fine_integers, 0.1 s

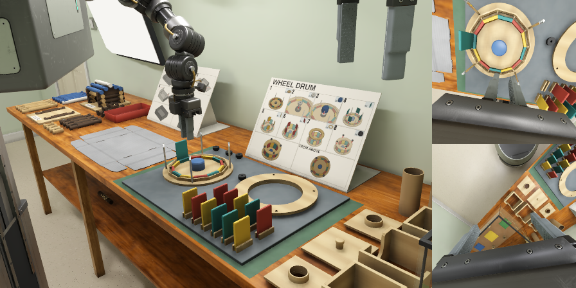R 541 -284 471, 0 0 -100, 0 100 0, 110. L 323 419 156, -1 0 -100, 54 -84 -1, 22. Base. Camera 319 -732 552, 7 93 -35, 99 -10 -6
54059,-28439,47097,-11,-31406,6,11000,32264,41870,15615,-30122,-8743,67,2174,0,0,0

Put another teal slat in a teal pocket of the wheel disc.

53971,-28441,47155,-9,-31417,-4,11000,33217,36331,15299,-30147,-8742,77,2174,-11,0,2
